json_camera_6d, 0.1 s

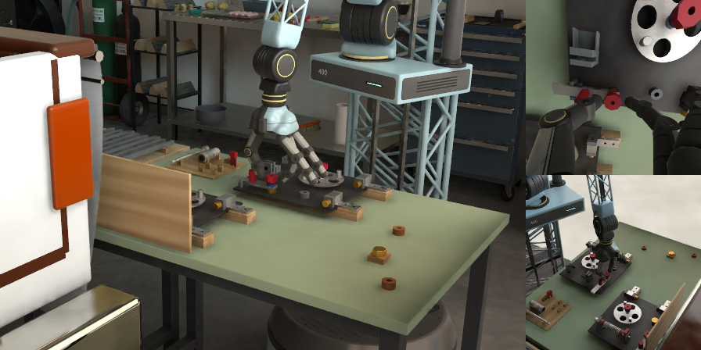R 23 -5 1914, -2 95 32, 89 17 -43, 38, tips 0 -31 176, 30 125 157, 0 30 178, -30 124 157. Base. Camera 674, 2 -95 -32
{"arm": {"position": [0.023, -0.005, 1.914], "rotation": [0.456, -0.274, 0.847, 0.890, 0.165, -0.425], "gripper": 0.038, "thumb": [0.000, -0.031, 0.176], "index": [0.030, 0.125, 0.157], "middle": [0.000, 0.030, 0.178], "ring": [-0.030, 0.124, 0.157]}, "base": [0.000, 0.000, 0.000]}

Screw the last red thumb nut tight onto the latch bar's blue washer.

{"arm": {"position": [0.022, -0.004, 1.915], "rotation": [0.037, -0.318, 0.947, 0.999, 0.035, -0.027], "gripper": 0.039, "thumb": [0.000, -0.032, 0.176], "index": [0.030, 0.124, 0.158], "middle": [0.000, 0.030, 0.178], "ring": [-0.030, 0.124, 0.157]}, "base": [0.000, 0.000, 0.000]}
